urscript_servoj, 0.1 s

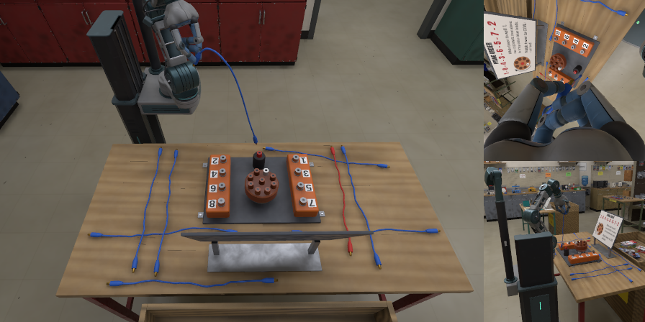R joints 59 -1 -39 91 18 97 -140, 242 -319 504, 30 -41 -86, 46 85 -24, 10, tips 0 -12 158, -15 0 130, 0 17 157, 23 0 97. Torso joints 571. Base. Camera 395 -1141 990, 0 62 -78, 100 0 0
servoj([1.0325, -0.0246, -0.6725, 1.5953, 0.3109, 1.6926, -2.4451])
rq_move(240)
set_thumb([0.000, -0.012, 0.158])
set_index([-0.015, 0.000, 0.130])
set_middle([0.000, 0.017, 0.157])
set_ring([0.023, 0.000, 0.097])
set_torso([0.571])
set_base([0.000, 0.000, 0.0000])

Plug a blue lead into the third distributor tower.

servoj([1.0347, -0.0355, -0.6798, 1.6043, 0.3184, 1.6857, -2.4476])
rq_move(255)
set_thumb([0.000, 0.002, 0.150])
set_index([-0.017, 0.000, 0.127])
set_middle([0.000, -0.002, 0.147])
set_ring([0.023, 0.000, 0.099])
set_base([0.000, 0.000, -0.0005])
